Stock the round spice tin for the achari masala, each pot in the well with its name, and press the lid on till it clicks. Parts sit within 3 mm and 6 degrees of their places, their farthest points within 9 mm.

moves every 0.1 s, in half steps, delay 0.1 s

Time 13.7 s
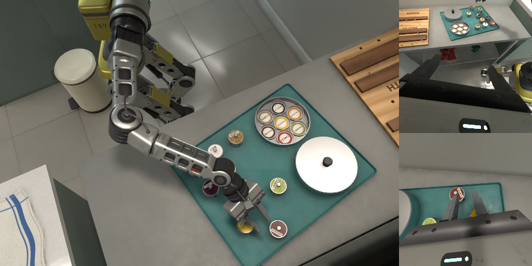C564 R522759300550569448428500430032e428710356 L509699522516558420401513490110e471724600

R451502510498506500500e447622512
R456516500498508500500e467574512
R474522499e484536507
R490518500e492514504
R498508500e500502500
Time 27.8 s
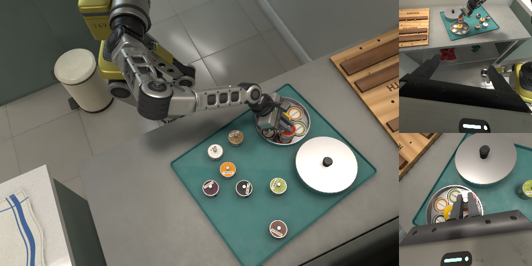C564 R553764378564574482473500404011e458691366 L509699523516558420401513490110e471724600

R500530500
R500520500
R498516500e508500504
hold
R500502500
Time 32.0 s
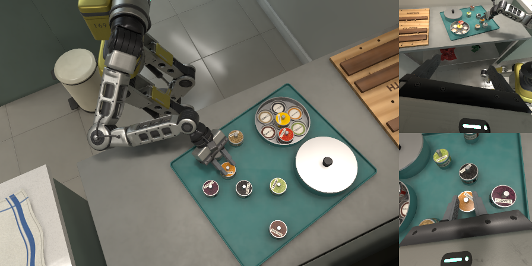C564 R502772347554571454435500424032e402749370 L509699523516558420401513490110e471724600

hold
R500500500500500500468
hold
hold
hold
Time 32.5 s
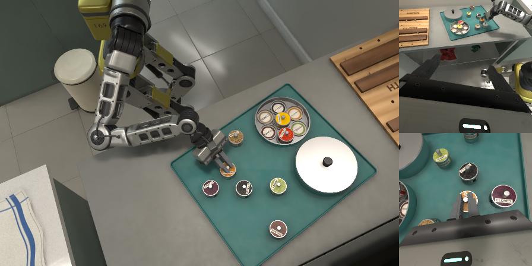C564 R502772347554570454435500424011e402749370 L509699523516558420401513490110e471724600

R500498500
R500488500
R500472500
R504450504500496500500e511478482
R511434513500494500500
R533430530500488500500
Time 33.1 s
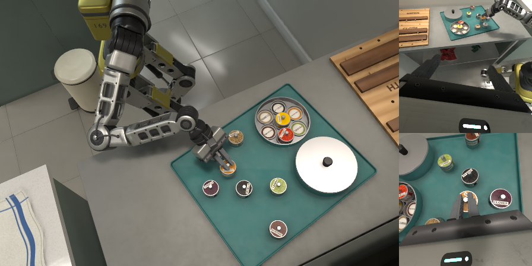C564 R503763349555571456437500422011e404745367 L509699522516558420401513490110e471724600

R556438547500484500500
R571462561500480500500
R579482568500478500500
R581494570500476500500e568402467
R579498570500474500500e567366473
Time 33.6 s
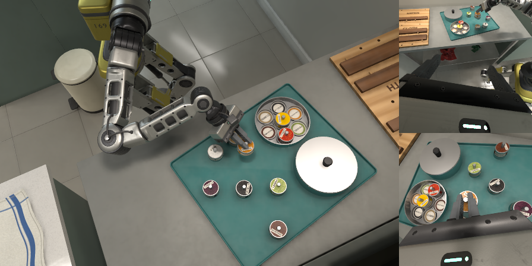C564 R522753364562571466452500412011e421726357 L509699522516558420401513490110e471724600

R573498566500476498500e573338489
R571498563500478498500e584344512
R573502568502476500500
R579502574502474500500
R581500574502474500500
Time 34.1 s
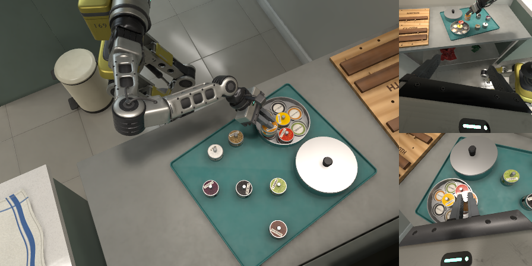C564 R542753382568571480472499404011e444690361 L509699522516558420401513490110e471724600

R581502576502476500500
R577502572500478500500
R569506563500482498500
R556510551502486498500
R540514536502492500500
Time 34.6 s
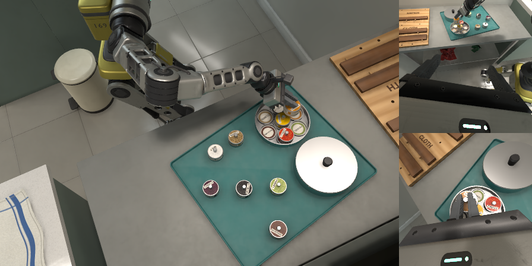C564 R561754399570571492489500401011e464683374 L509699523516558420401513490110e471724600

R525512523500496500500
R510510510
R502506502
hold
hold
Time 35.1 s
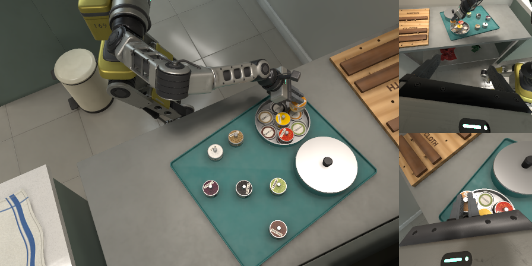C564 R564757402570571494491500400011e468684376 L509699522516558420401513490110e471724600

R500502500
R500514500
R500530500
R500544498
R500552498
R500544500
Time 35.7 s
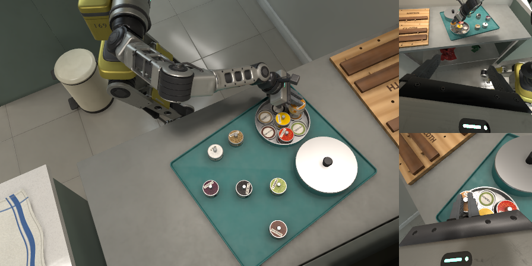C564 R564764402570571494491500400011e471689376 L509699523516558420401513490110e471724600

R500530500
R500520500
R500518500
hold
hold
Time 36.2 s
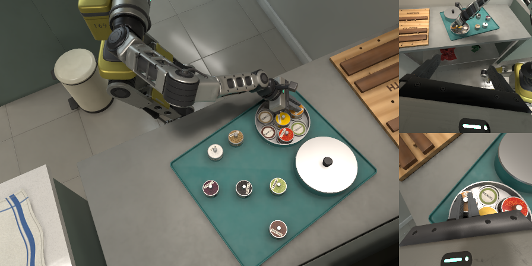C564 R564771402571571494491500400011e473693376 L509699523516558420401513490110e471724600

hold
R498502500500500500521
hold
hold
hold
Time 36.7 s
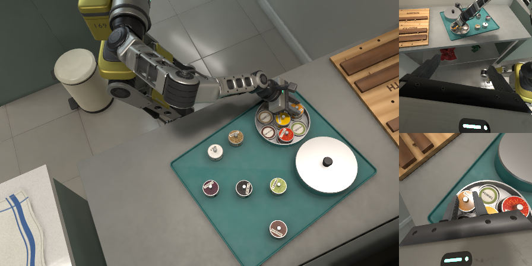C564 R564771402571571494491500400032e472693376 L509699523516558420401513490110e471724600

R502496500
R502484500
R498468500
R486450495500502500500
R471438487500506502500
R445446473500512502500
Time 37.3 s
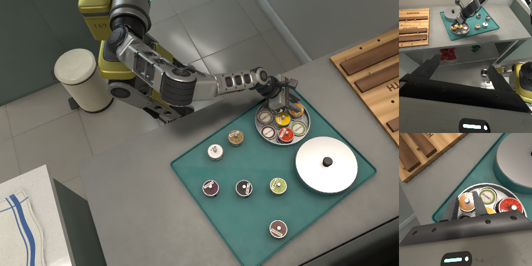C564 R562763401571571493490500400032e467687374 L509699523516558420401513490110e471724600

R422466462500514502500
R410484456502518502500
R406494456502520504500
R406498456500520504500
R406500456500518504500
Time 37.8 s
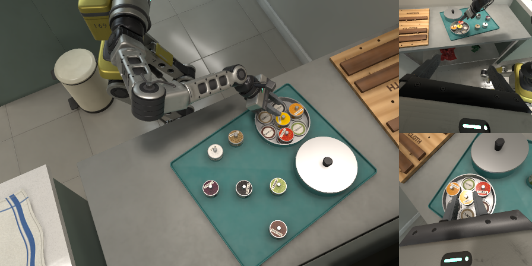C564 R540756391567572483475500403032e445691361 L509699523516558420401513490110e471724600

R414502458500516502500
R422504462500516502500
R427506467500514502500
R429514469500512504500e423656514
R437522469500512504500e437614525
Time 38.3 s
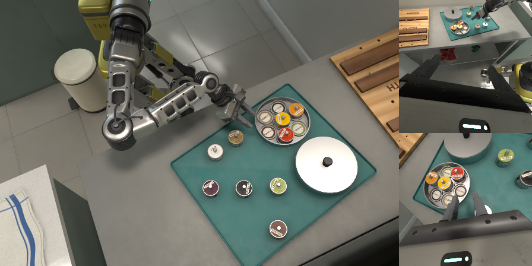C564 R519757381563573475463501407032e421726357 L509699522516558420401513490110e471724600

R455530476e451564522
R477528485498506500500
R490520492
R498510498
hold
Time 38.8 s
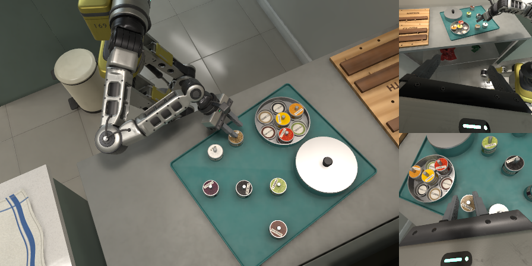C564 R510763377561574471458500409032e414736361 L509699523516558420401513490110e471724600

hold
hold
R500514500
R500528500
R498536500
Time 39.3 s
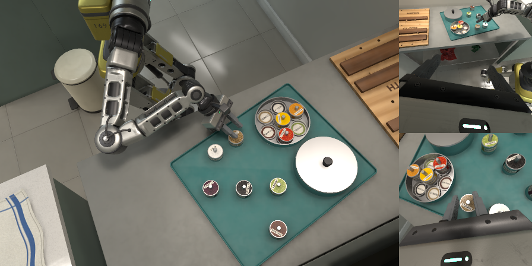C564 R510766377561574471457500410032e413736361 L509699523516558420401513490110e471724600

R498536500
R500528500
R502520500
R500510500
hold
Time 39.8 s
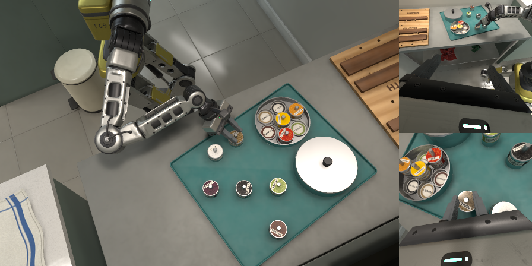C564 R510772377561574471457500410032e412738362 L509699523516558420401513490110e471724600

hold
R500500500500500500468
hold
hold
hold
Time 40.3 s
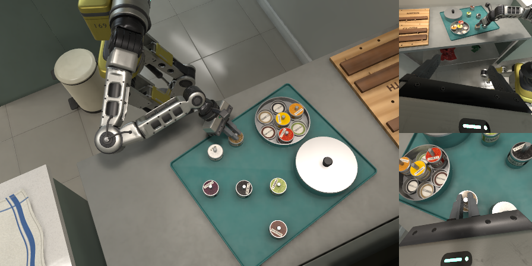C564 R510772377561574471457500410011e412738362 L509699523516558420401513490110e471724600

R500498500
R500488500
R502472502
R506450504500496500500
R512434511500492500500e523470487
R533432528500486500500e549436476
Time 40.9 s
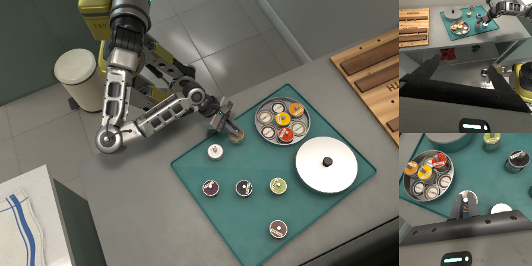C564 R511763378561574473460500408011e415735360 L509699522516558420401513490110e471724600

R556438545500480500500
R562460549500480500500
R558482545500482500500
R558494545500484500500e572358511
R560502549502484500500e579388528
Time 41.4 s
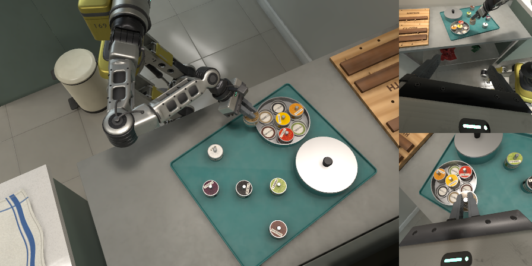C564 R527753390565574483475499403011e434700357 L509699522516558420401513490110e471724600

R560510553502482500500
R550512542500486500500
R533514530500492500500
R517512515
R506508504
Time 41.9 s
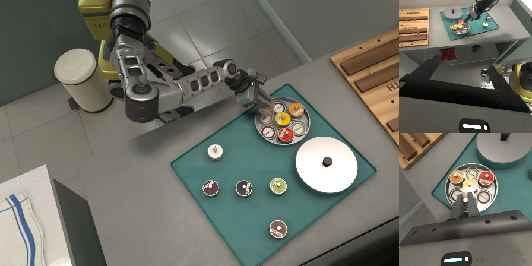C564 R538756399566574490485499401011e449687364 L509699523516558420401513490110e471724600

hold
hold
R500504500
R500516500
R500530498
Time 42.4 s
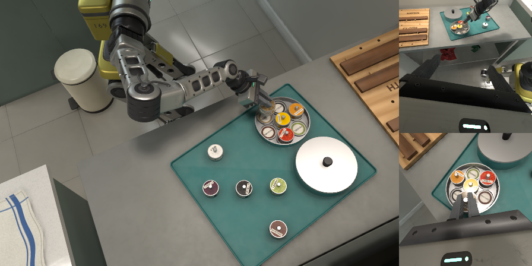C564 R538758399566574490485500401011e450688364 L509699523516558420401513490110e471724600

R500544498
R500552500
R500544500
R498530500
R498520500
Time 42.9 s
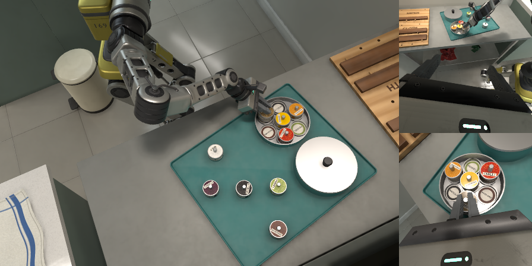C564 R538769399566574490485500401011e454692365 L509699522516558420401513490110e471724600

R500516500
hold
R500502500
hold
hold
R500502500500500500521
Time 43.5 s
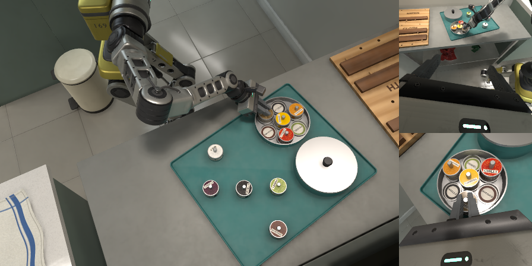C564 R538771399566574490485500401011e455693365 L509699523516558420401513490110e471724600

hold
hold
hold
R500492500
R500476500
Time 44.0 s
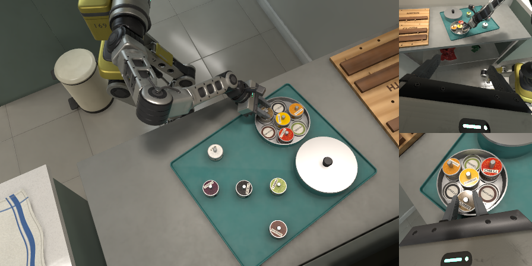C564 R538771399566574490485500401032e455693365 L509699523516558420401513490110e471724600

R496456492500502500500
R493438478500506500500
R484440453500512500500
R475456427500518498500
R468476406500522498500
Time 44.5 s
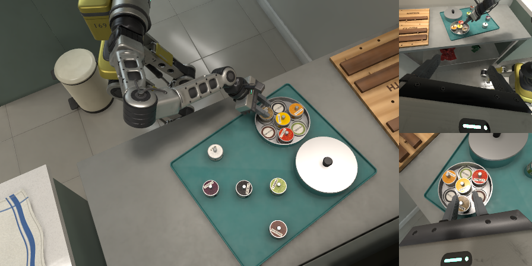C564 R535758389566574484477500403032e442693360 L509699523516558420401513490110e471724600

R467490398498524498500
R467498398498526498500
R469500400498526498500
R467500398498526498500
R465500396498528498500e457594514
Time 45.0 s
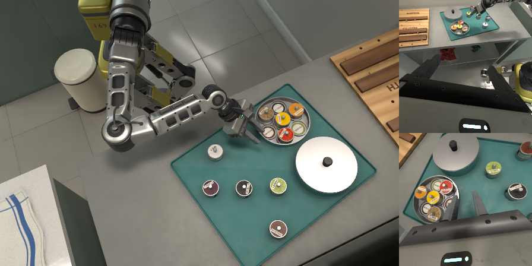C564 R526756363562572470456500410032e424723357 L509699522516558420401513490110e471724600

R463500394498528498500e465560514
R465500394496526498500
R467504402498522498500
R470512414498518500500
R477520435498514500500
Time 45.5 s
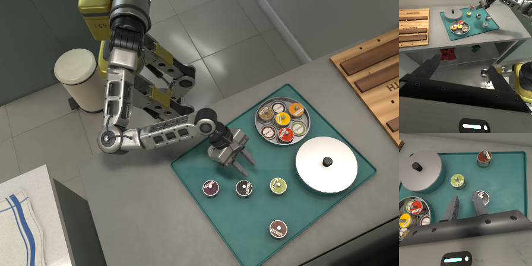C564 R516757337555571457438500422032e416736360 L509699523516558420401513490110e471724600

R486528459498510500500
R495526480
R498518492
hold
hold
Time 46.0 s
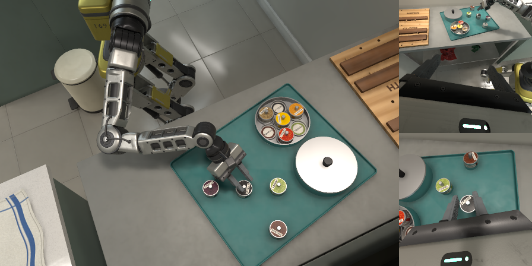C564 R515763331553571454435500424032e415738361 L509699523516558420401513490110e471724600

hold
R500500500
Re504522508
Re509540516
Re513544519
Re511532515
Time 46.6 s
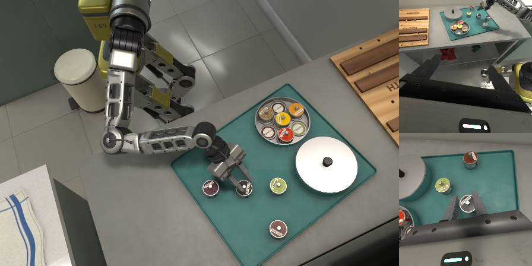C564 R515763331553571454435500424032e416744364 L509699522516558420401513490110e471724600

hold
hold
R500514500
R500526500
R500536500
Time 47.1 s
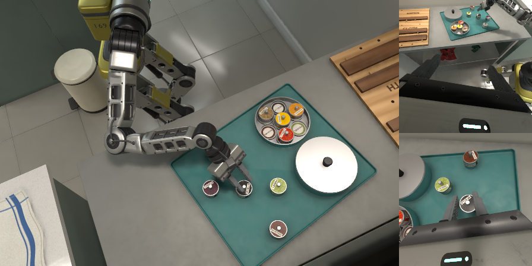C564 R515765331553571454435500424032e417747366 L509699523516558420401513490110e471724600

R500536500
R500530500
R500520500
R500510502
hold
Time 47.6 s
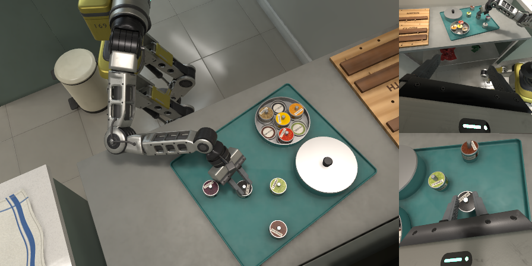C564 R515772331553571454435500424032e416750367 L509699523516558420401513490110e471724600

R500500500
R500500500500500500468
hold
hold
hold
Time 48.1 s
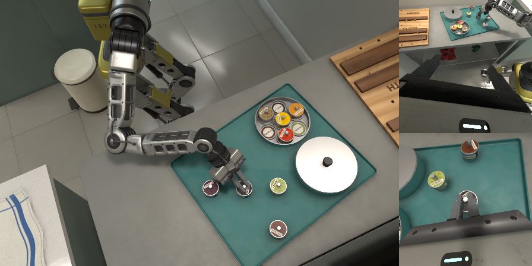C564 R515772331553571454435500424011e416750367 L509699523516558420401513490110e471724600

R500498500
R500486500
R500470500
R504448506500498498500
R507432516500494500500
R520430541500488500500
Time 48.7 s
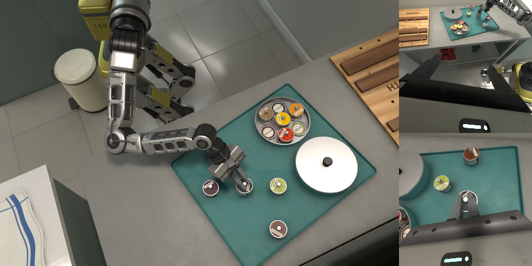C564 R515762333554571455436500423011e417746365 L509699522516558420401513490110e471724600

R533440568500482500500
R540464588500478500500
R544484596500476500500
R545494600500474500500
R547498602500472500500
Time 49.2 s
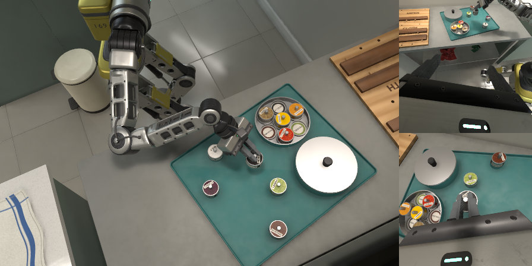C564 R526753355562571466452499412011e425738361 L509699522516558420401513490110e471724600

R547500602502472500500
R545500600502472498500
R547500600502472498500
R547500602500472500500
R547498604500474500500
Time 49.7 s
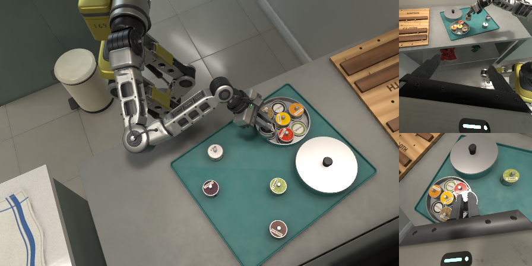C564 R538754382568571483476500403011e439738363 L509699522516558420401513490110e471724600

R545498602500476498500
R542500592500480498500
R536506580500484500500
R527510561500488500500
R520514543500492500500
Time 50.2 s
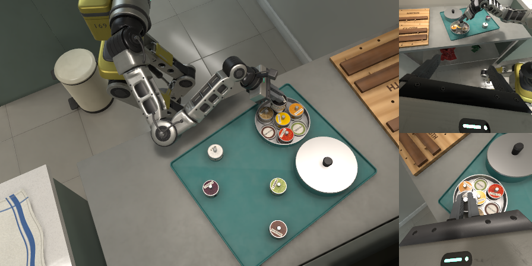C564 R549755405570571494493499400011e456747373 L509699523516558420401513490110e471724600

R511512523
R504508508
R500504500
hold
hold
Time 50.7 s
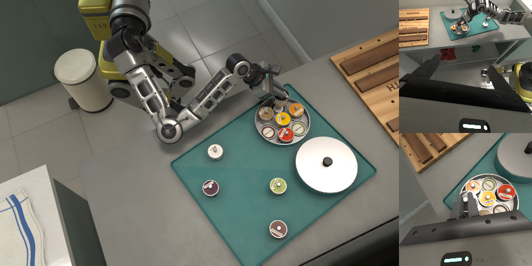C564 R550757408571571496495500400011e457748374 L509699523516558420401513490110e471724600

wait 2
R498514500
R498532500
R500546500
R500552500
R500544500
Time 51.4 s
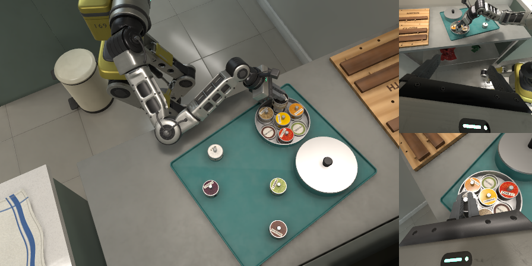C564 R550765408571571496494499400011e454751375 L509699523516558420401513490110e471724600

R498532500
R500520500
R500516500
R500510500
hold
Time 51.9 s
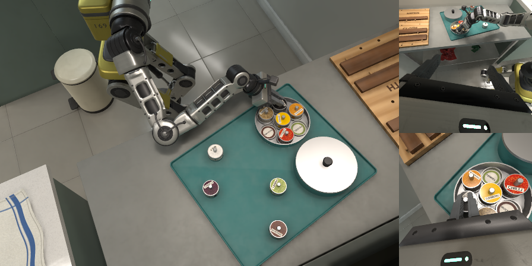C564 R550771408571571496494499400011e452753375 L509699523516558420401513490110e471724600

hold
R500502500500500500521
hold
R500500500
hold
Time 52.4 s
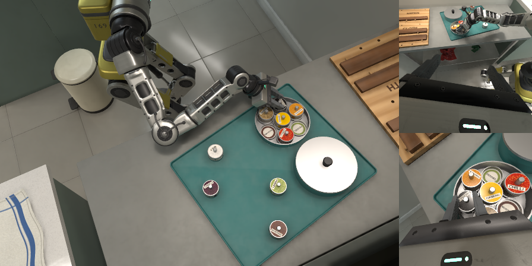C564 R550772408571571496494500400032e452753375 L509699523516558420401513490110e471724600

R500490500
R500474500
R498454490500502500500
R497436472500506500500
R495440446500510500500
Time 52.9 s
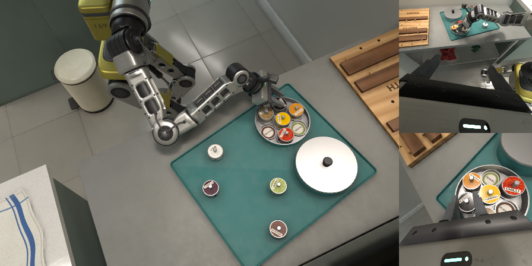C564 R550764406571571495493500400032e453749373 L509699523516558420401513490110e471724600

R494458418500514500500
R491480397500516500500
R489492391500518498500
R489498389500520498500
R489500389500520500500
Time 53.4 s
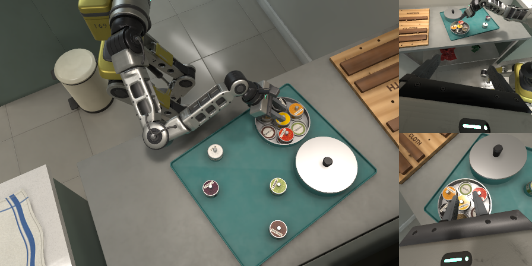C564 R547757379570570484477500403032e445741365 L509699523516558420401513490110e471724600

R489500389500520500500
R489498389500522500500
R489498389498524500500
R489498391498524498500
R489500391498522498500
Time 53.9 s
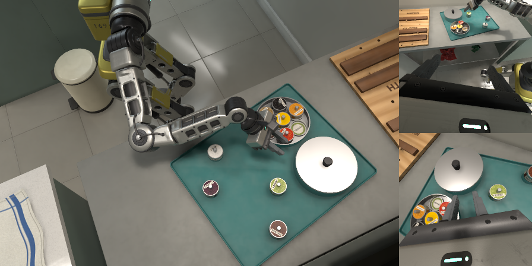C564 R544756352565570471460500408032e438735361 L509699523516558420401513490110e471724600

R489498389500522500500
R489498389500520500500
R489498391498520500500
R489500391498520498500
R489502393500518498500
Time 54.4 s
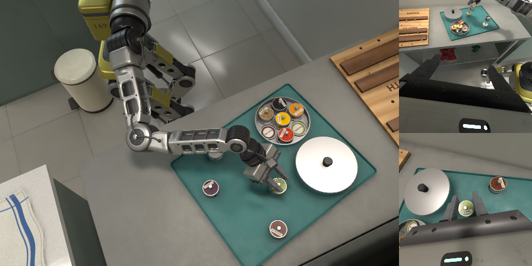C564 R541756323559569459443500418032e441733361 L509699523516558420401513490110e471724600

R489506399500516500500
R490514411498514500500
R495524434498510500500
R498530462498506500500
R499526482
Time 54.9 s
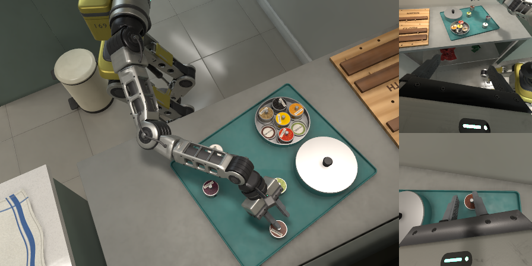C564 R539760300554569452433500425032e448733363 L509699522516558420401513490110e471724600

R500516494500502500500
R500506500
hold
R500500500
hold
